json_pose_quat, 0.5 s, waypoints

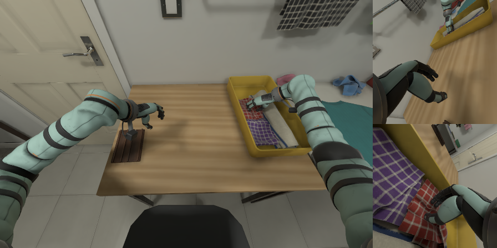R 606 -341 42, 22 -3 -97, 13 99 0, 27, tips 13 20 104, 18 59 105, 3 59 105. L 446 112 153, 10 -9 -99, -77 63 -13, 40, tips 13 -13 104, 18 -66 105, 3 -66 105. Base. Head 0 46. Camera 143 0 550, 59 0 -81, 0 -100 0
{"right": {"position": [0.606, -0.341, 0.042], "rotation": [0.112, 0.066, 0.991, -0.009], "gripper": 0.027, "thumb": [0.013, 0.020, 0.104], "index": [0.018, 0.059, 0.105], "middle": [0.003, 0.059, 0.105]}, "left": {"position": [0.446, 0.112, 0.153], "rotation": [0.028, -0.427, 0.902, -0.061], "gripper": 0.040, "thumb": [0.013, -0.013, 0.104], "index": [0.018, -0.066, 0.105], "middle": [0.003, -0.066, 0.105]}, "base": [0.000, 0.000, 0.000], "head": [-0.001, 0.799]}

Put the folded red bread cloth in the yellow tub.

{"right": {"position": [0.606, -0.341, 0.037], "gripper": 0.023, "thumb": [0.013, 0.022, 0.104], "index": [0.018, 0.056, 0.105], "middle": [0.003, 0.057, 0.105]}, "left": {"index": [0.018, -0.065, 0.105]}}
